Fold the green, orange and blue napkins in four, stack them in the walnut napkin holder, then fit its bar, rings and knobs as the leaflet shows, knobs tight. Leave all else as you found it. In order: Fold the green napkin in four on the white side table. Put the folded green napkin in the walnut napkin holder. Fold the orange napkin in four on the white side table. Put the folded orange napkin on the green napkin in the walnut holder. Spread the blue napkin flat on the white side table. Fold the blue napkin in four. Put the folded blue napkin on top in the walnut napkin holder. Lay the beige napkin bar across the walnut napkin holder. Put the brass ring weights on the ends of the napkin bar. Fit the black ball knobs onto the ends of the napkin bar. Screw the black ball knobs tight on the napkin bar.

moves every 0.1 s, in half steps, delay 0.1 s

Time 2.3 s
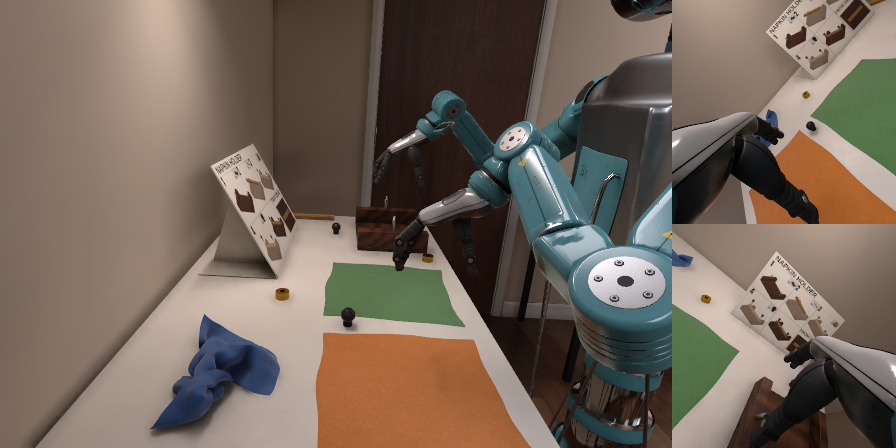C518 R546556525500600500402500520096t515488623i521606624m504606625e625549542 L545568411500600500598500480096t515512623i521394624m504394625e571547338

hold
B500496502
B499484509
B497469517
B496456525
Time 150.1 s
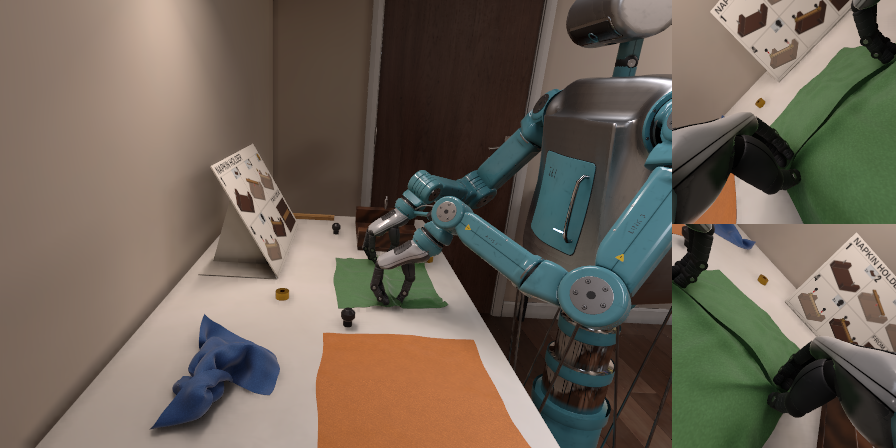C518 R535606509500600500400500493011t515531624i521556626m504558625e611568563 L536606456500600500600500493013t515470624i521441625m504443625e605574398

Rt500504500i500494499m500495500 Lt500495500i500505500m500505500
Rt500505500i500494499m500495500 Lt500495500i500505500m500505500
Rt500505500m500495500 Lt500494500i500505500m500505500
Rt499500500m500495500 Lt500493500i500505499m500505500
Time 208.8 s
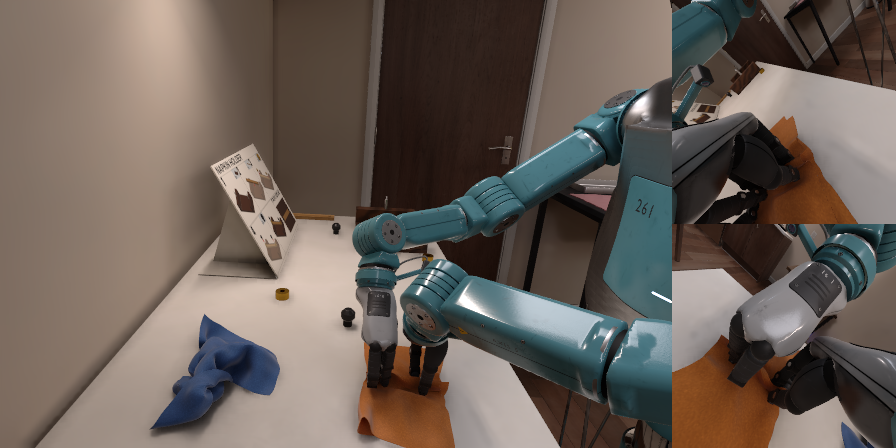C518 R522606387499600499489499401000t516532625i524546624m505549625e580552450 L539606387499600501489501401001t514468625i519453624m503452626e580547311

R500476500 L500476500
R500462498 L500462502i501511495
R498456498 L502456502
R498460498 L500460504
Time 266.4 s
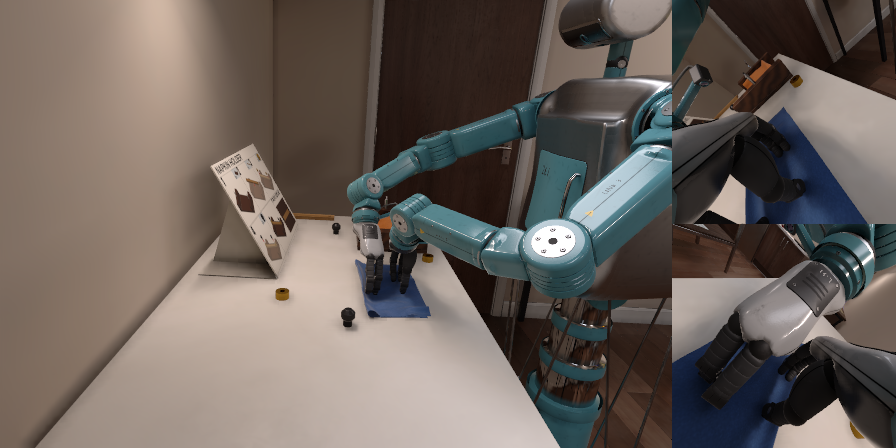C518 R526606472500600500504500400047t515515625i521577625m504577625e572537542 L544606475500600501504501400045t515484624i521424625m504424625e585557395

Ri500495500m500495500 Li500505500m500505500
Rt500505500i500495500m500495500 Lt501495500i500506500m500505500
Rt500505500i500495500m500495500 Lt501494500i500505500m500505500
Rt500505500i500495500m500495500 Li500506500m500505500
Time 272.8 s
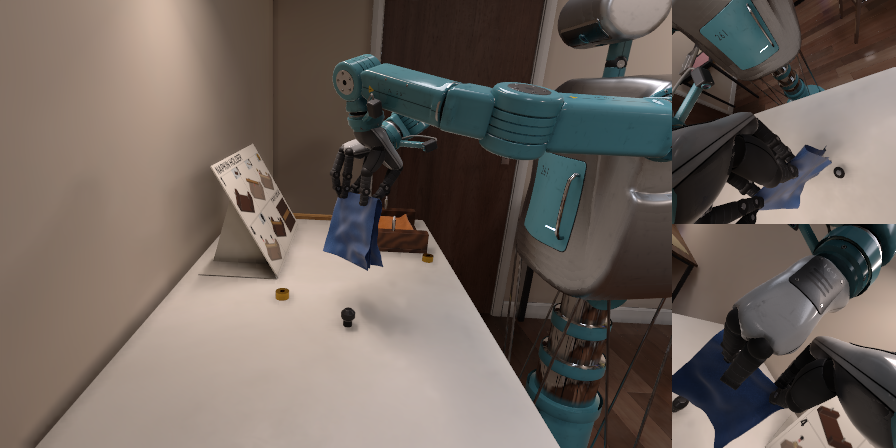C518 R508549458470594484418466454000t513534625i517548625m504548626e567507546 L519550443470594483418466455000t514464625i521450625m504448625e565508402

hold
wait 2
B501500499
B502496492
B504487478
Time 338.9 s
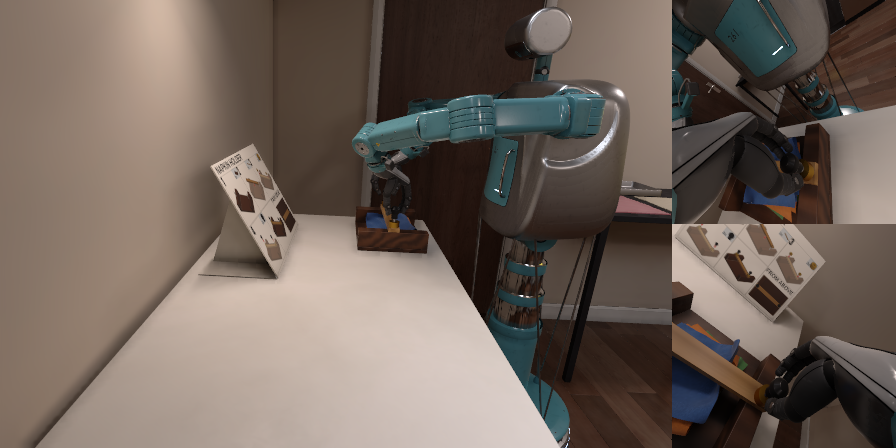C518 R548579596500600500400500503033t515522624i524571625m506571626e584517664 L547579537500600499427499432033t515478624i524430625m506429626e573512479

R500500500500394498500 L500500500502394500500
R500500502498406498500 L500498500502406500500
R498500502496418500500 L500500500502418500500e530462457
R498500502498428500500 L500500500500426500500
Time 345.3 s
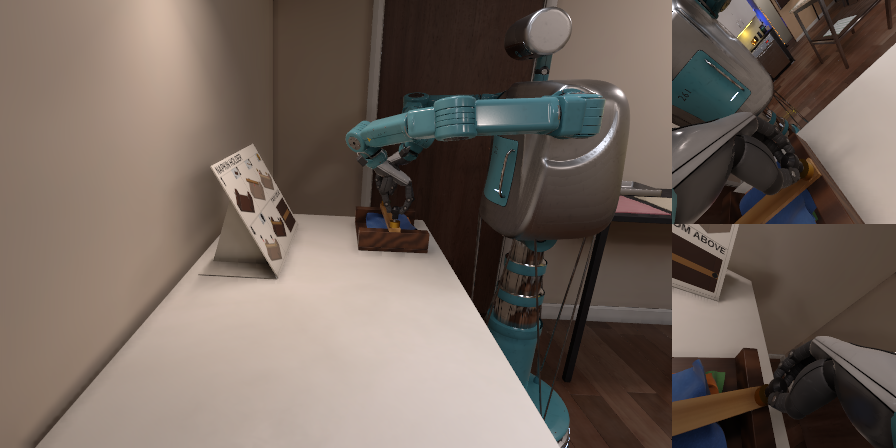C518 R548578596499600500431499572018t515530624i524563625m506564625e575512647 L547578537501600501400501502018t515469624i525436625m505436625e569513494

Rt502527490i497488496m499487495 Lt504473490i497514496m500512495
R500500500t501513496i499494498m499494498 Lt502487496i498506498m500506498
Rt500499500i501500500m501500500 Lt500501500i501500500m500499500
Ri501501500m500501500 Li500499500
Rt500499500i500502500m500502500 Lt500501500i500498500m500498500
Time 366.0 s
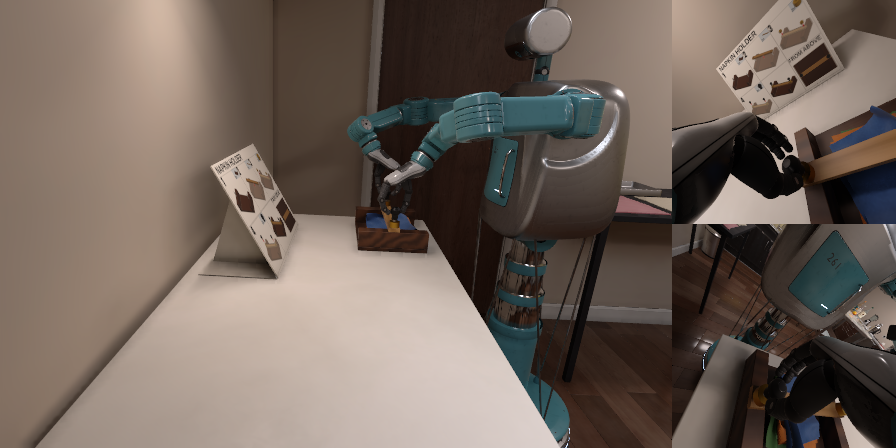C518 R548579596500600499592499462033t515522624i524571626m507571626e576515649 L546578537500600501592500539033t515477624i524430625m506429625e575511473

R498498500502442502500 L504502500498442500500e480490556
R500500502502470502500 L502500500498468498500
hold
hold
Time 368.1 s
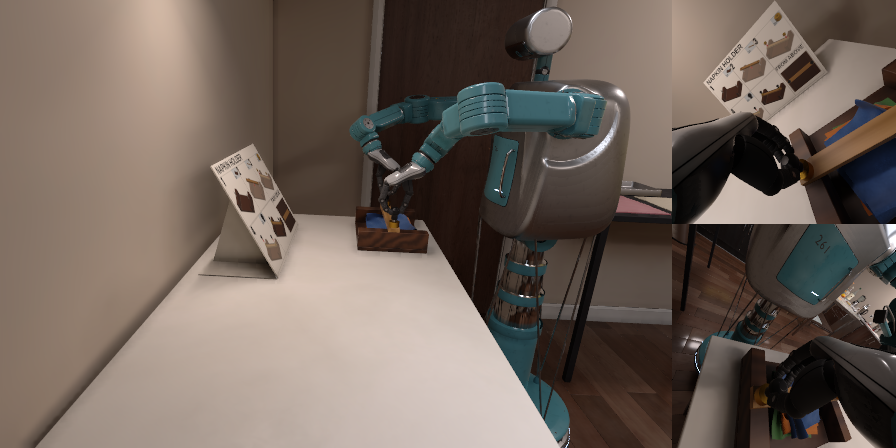C518 R548579596499600501574501432018t515529624i523563625m505563625e578513655 L547579537500600499600500505018t515470623i524436625m506437624e577506469

R500500500500604500500 L500500500502606500500
R500500502498594500500e540470560 L500500500500596498500
R498500502498584500500 L502500502500584498500
R498500502500572500500e518446520 L504500502502572498500e493428531
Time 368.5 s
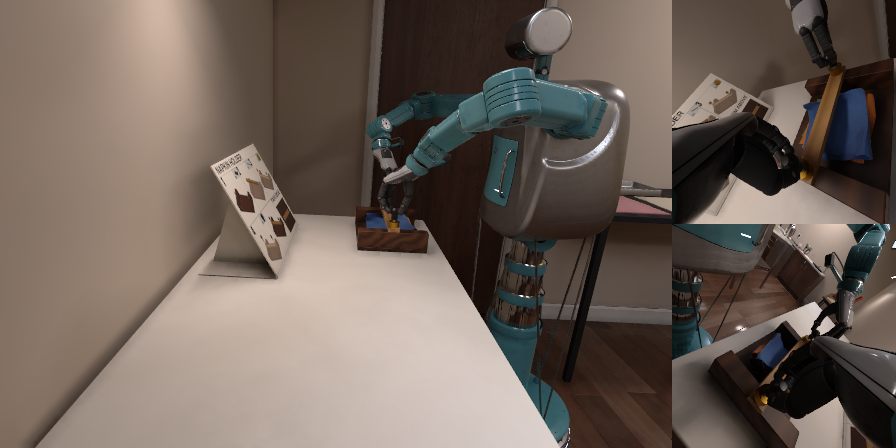C518 R548579596500600501508501400018t515529624i523563625m505563625e587509671 L547579537501600499576499435018t515469623i524436625m506436624e585500458

R498500502500556502500 L502500500502554500500
R498500502500542502500 L498500500500540502500e495486514
R498500500500538500500 L498500502500538502500
R500500500500538500500e502476496 L498500502500538500500e505566472
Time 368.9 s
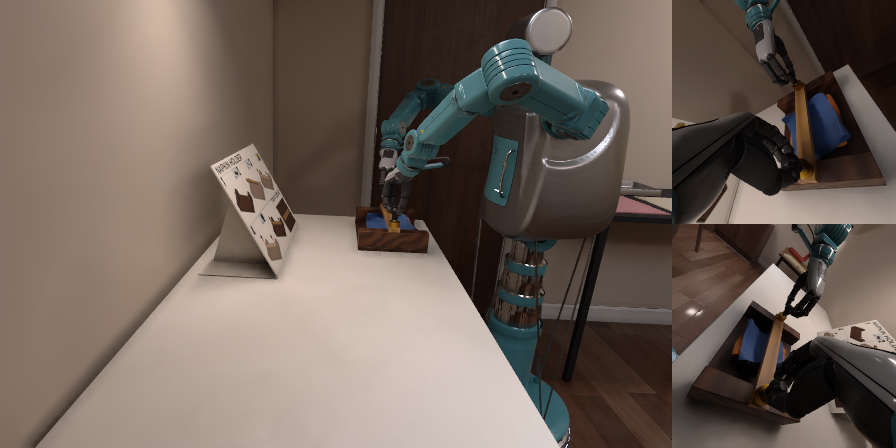C518 R548579596500600501465500406018t515530624i523563625m505563625e590499673 L547579537500600500542500409018t515469623i524436625m506437624e583490463

R500500500500538500500e505502507 L500498502500538500500e504544480
R500502500500548498500e508532517 L500500502500548500500e501572486
R500502502500562500500t502532486 L500500502500564500500
R500502500500572500500 L500498500500572498500
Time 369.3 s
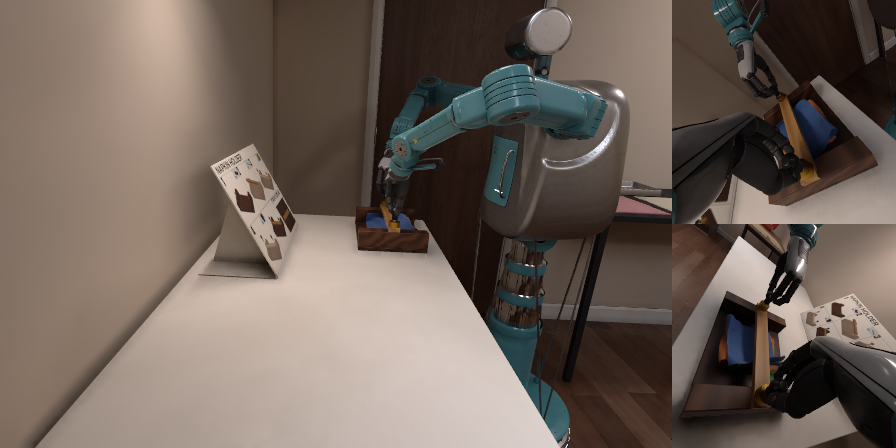C518 R548579596501600501435501424018t515530624i523563625m505563625e591501675 L547579537500600500507500400018t516470623i524436625m506437624e583507459

R498500500500586500500 L500500500500586500500
R498500502500600502500e469534465 L500500500500598500500
R498500502500606502500 L500500500500604500500
R498500502500606502500e451524425 L502500500500606500500e457508592
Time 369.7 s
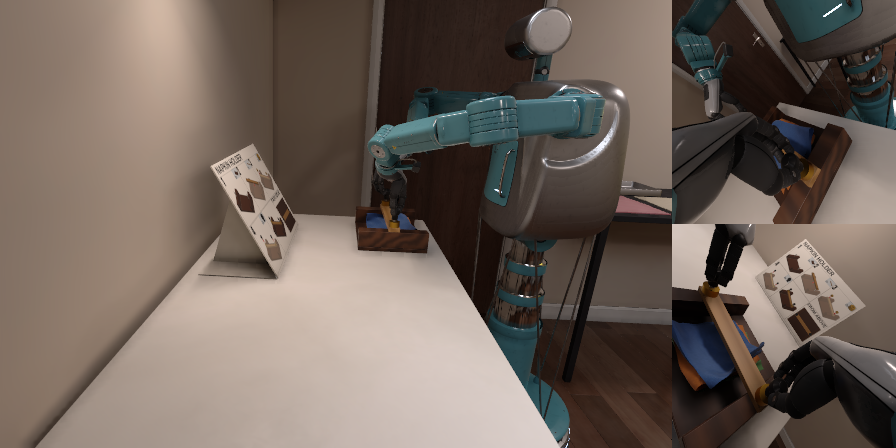C518 R548579596500600500404501471018t514530624i523563625m505563625e588508671 L546579537500600500453500412018t516469623i524436625m506437624e578513467

R498500502500608500500 L502500498498608500500t500471488i497516494
R500500504502606500500e458526414 L502498496498606502500e469490593
R502500504502590500500t511532487i498487495e469516427 L502498496498590502500
R504498504502568500500e479498444 L503498494498568502500t493472488i498518494m500509496
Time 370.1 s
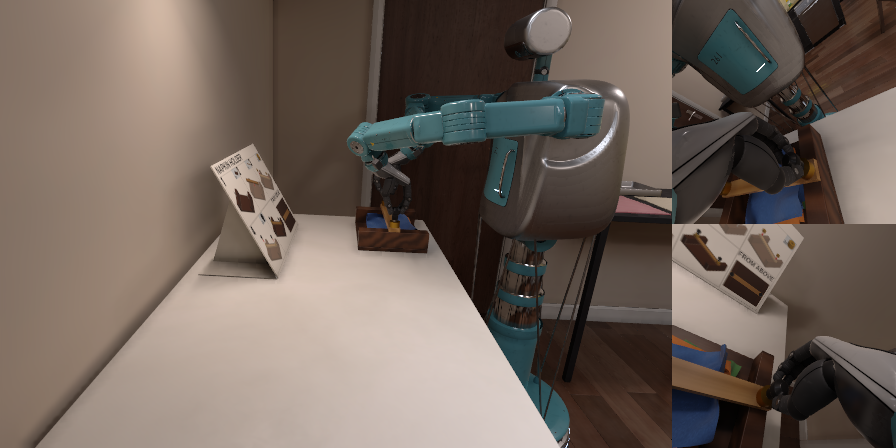C518 R548579596500600499415500553017t506530623i523560624m506564625e577514652 L546579538500600501403501477016t524468623i523434625m505439623e570514490

R501498506502542500500t516533487m500483492 L501498492496540500500
L501498492496518502500t487473488m501506497
Rt519532487i497491496 Lt486473488
Rt520532488i497492497 L501498492498502502500
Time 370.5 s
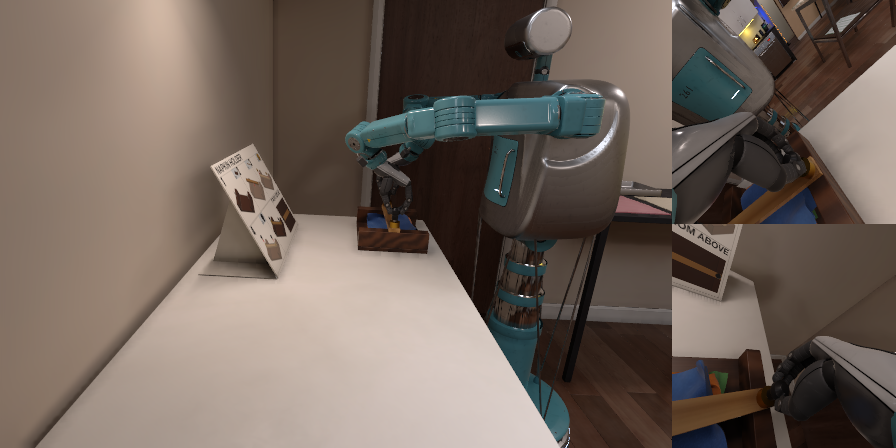C518 R548579596499600500430500572016t504530623i524557624m507564625e575514647 L547579538500600501400500501015t527467623i523434625m505441623e569513495

Rt516528490i498493497m498486494 Lt486477491i499516495m501505498
Rt508512498i499497499m499494498 Lt495490497i500507498m500502499
Rt499500500i501500500m500501500 Lt500501500i500499500m500499500
Rt500499500i500501500 Lt500501500
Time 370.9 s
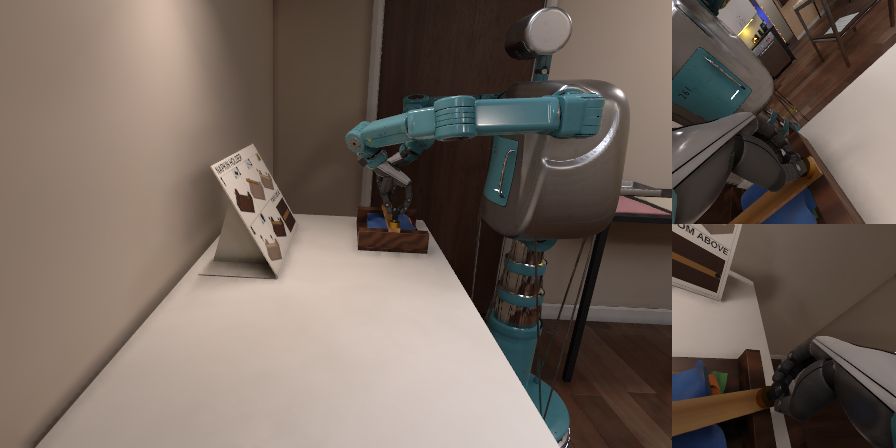C518 R548579596499600500430500572017t504529623i524558624m507564625e575514647 L547579538501600501400501501015t527468623i523434625m504441623e569513494

Rt500499499i500502500m501502500 Lt499502500i499498500m500498500
Rt501500499i500503500m500503500 Lt499502500i500498500m500497500
R500500500t501497499i500505500m500505500 Lt499504500i500495500m500495500
Rt507492501i500512501m500510500 Lt494512501i500490500m501486501
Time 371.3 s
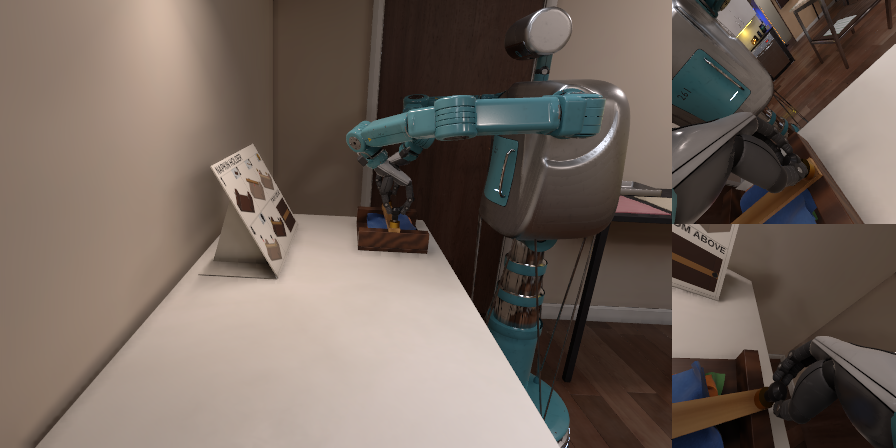C518 R548579596499600500431499572023t503525623i524561624m507566625e576514648 L547579537500600500400500502021t527471623i523432625m504438624e569513494

Rt510489501i500514501m499510500 Lt491511501i501492500m501483501
Rt509493501 Lt491509501i501496500m502487501
Rt506498501i499506501 Lt493504500m501496501
hold
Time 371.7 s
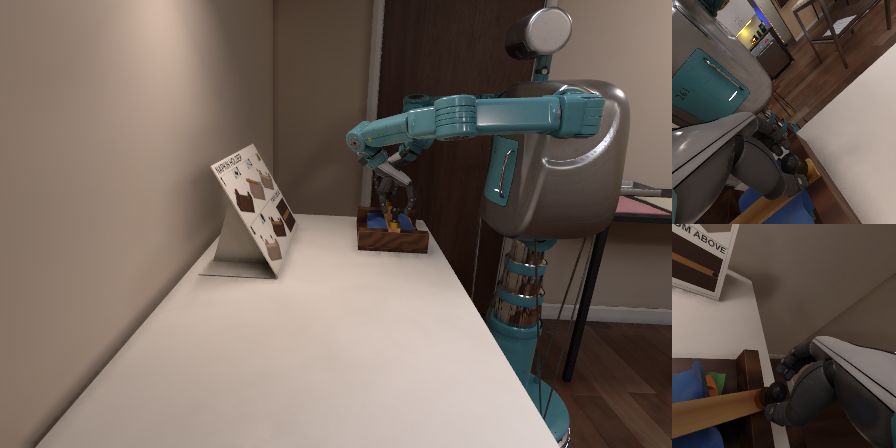C518 R548579596500600500431500572044t513516624i525574625m507576625e576514648 L547579537500600500400500502044t519482624i524423625m506422625e569513494

Re498492498 Lm500502500
R500492500 L500492500t499500500
R500480500e498474498 L500480500
R500466500e498458496 L500466500
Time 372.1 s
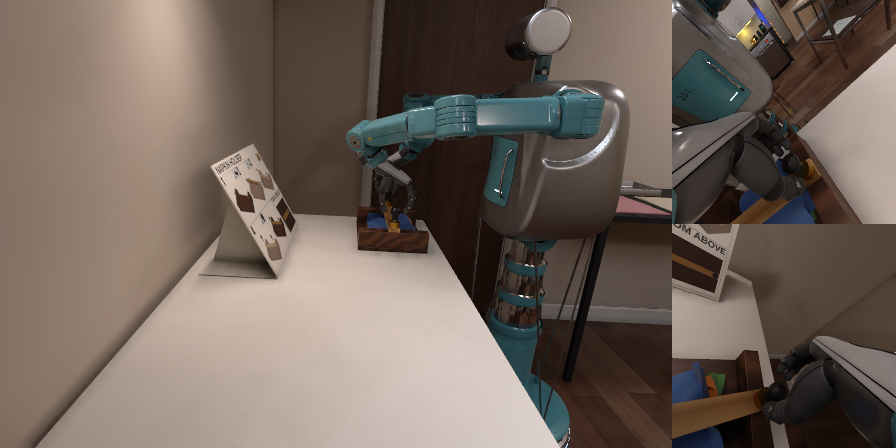C518 R548577596500600500431500572044t515517625i524576626m506577625e575511647 L547577537500600500400500502044t516483624i524424625m506423625e569512494

R500454500e500446496 L500456500
R500456500e502450498 L500456500
R500468500e502464496 L500466500
R500482500e502480500 L500482500
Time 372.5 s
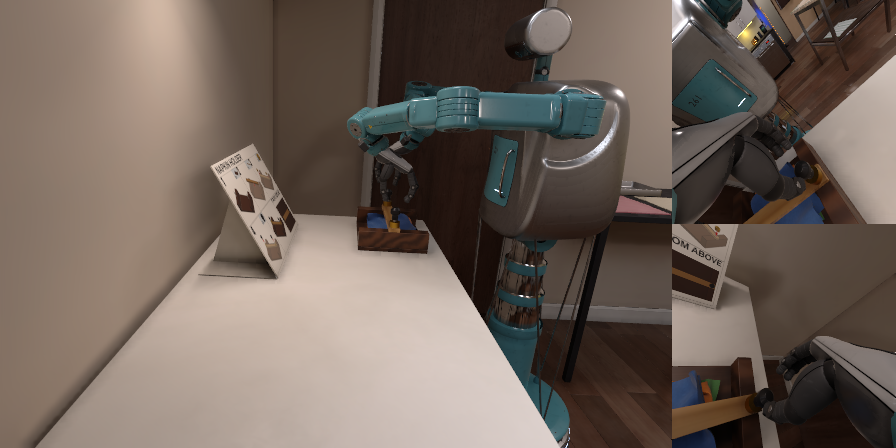C518 R548569596499600500431499572044t515517625i524576626m506577625e575502647 L547569537500600500400500502044t516483624i524424625m506423625e569508493

Re502490502
hold
hold
hold
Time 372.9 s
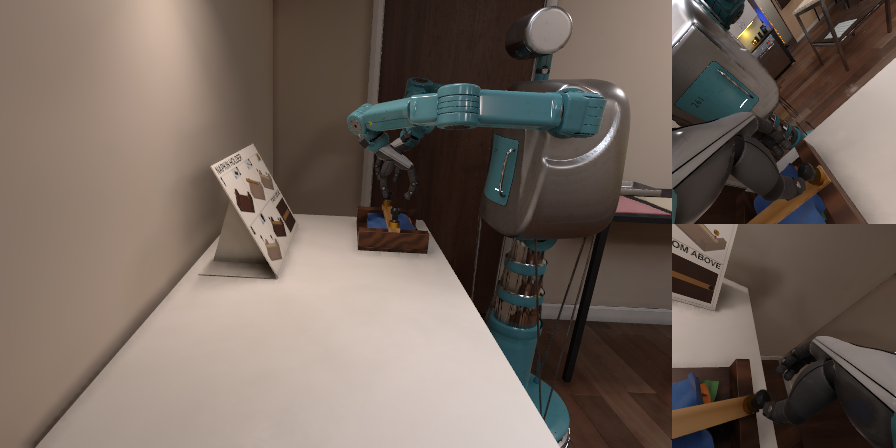C518 R548568596500600500431500572044t515517625i524576626m506577625e576499647 L547567537500600500400500502044t516483624i524424625m506423625e569507493

hold
hold
R500500498
hold
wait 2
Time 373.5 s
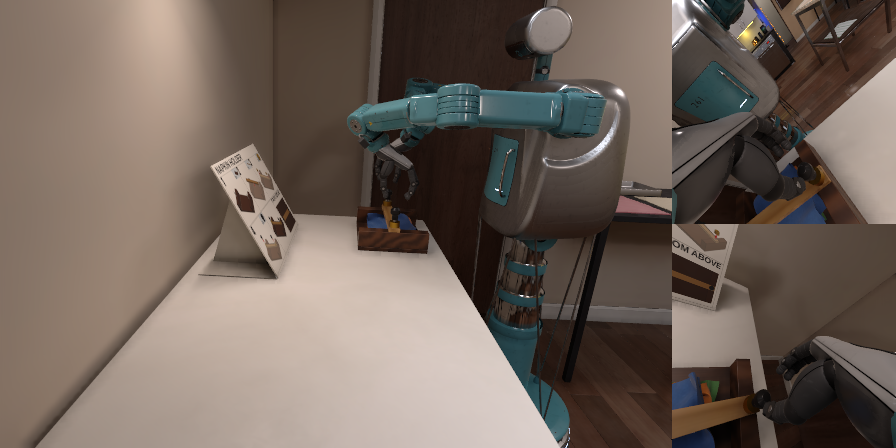C518 R548568596500600500431500572044t515517625i524576626m506577625e576500647 L547568537500600500400500502044t516483624i524424625m506423625e569507493

R505494509 L505496490
R512488521 L512490479
R522480538e516480540 L522480462
R531474551e524460545 L529472449
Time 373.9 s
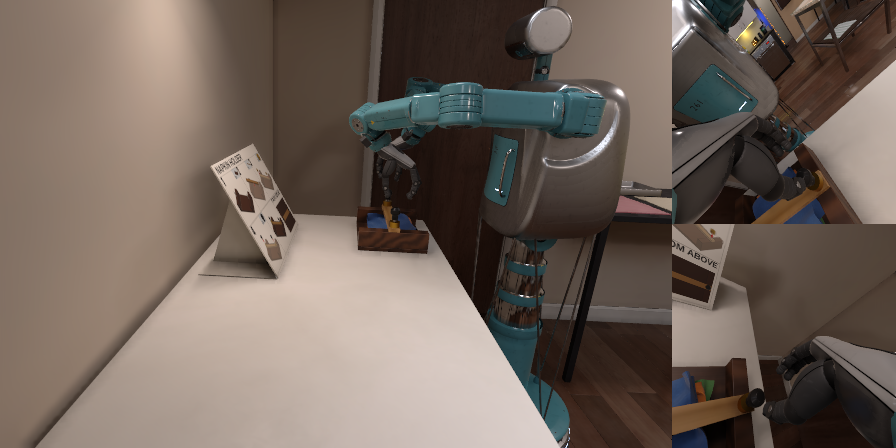C518 R551565600499600500431500572044t515517625i524576626m506577625e577498651 L549565533500600500400500502044t516483624i524424625m506423625e570505487

R535472558e531458553 L532470441e523474432
R533472555500500498500e535470554 L532472443
R526478545 L524478456
R517488528 L517488472
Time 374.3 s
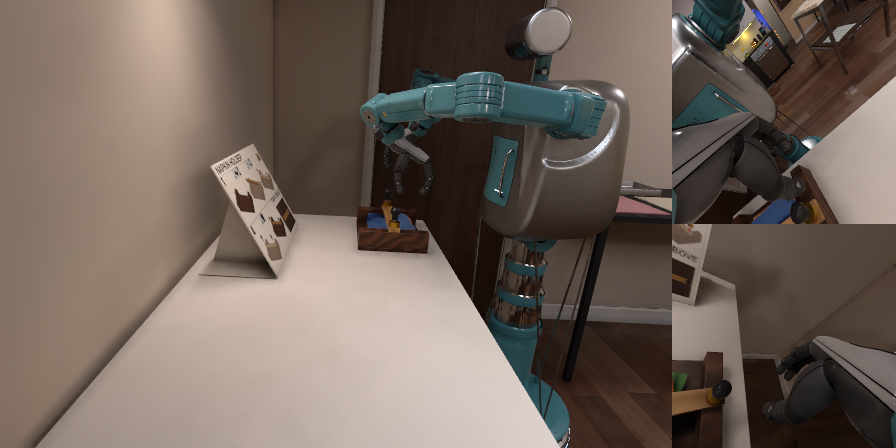C518 R557560611499600500431500572044t515517625i524576626m506577625e583491660 L555560522499600500400499502044t516483624i524424625m506423625e574501476

R507494513 L507494487
R502498504
hold
hold
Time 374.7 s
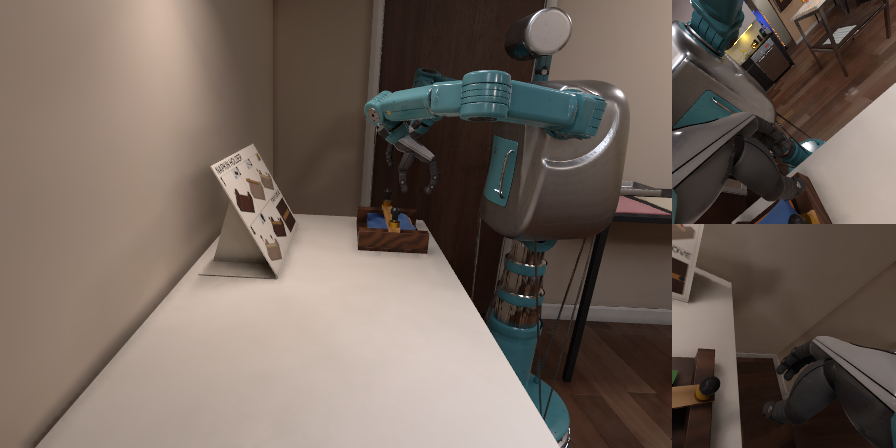C518 R558559613500600500431500572044t515517625i524576626m506577625e585491664 L556559519500600500400500502044t516483624i524424625m506423625e576501472

hold
hold
hold
hold
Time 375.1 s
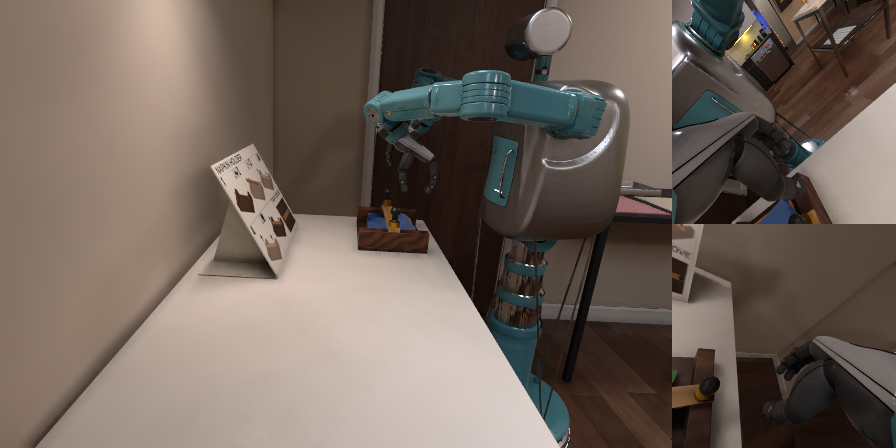C518 R558559613500600500431500572044t515517625i524576626m506577625e585491664 L556559520500600500400500502044t516483624i524424625m506423625e576501472

hold
hold
hold
hold
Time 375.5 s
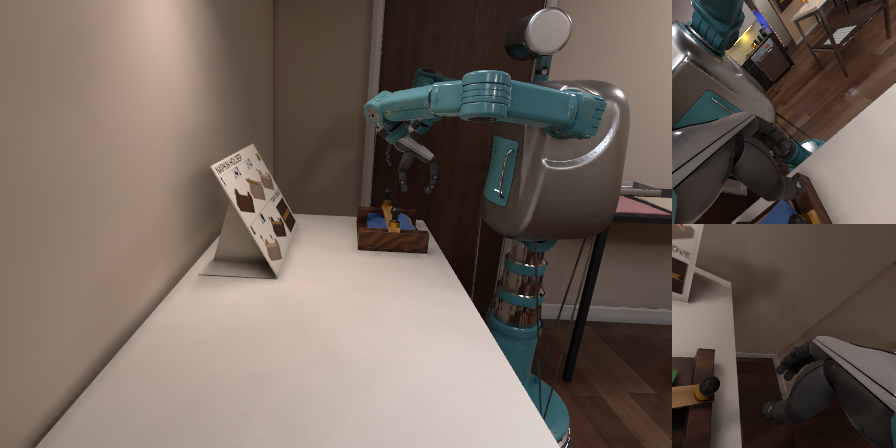C518 R558559613500600500431500572044t515517625i524576626m506577625e585491664 L556559520500600500400500502044t516483624i524424625m506423625e576501472

done
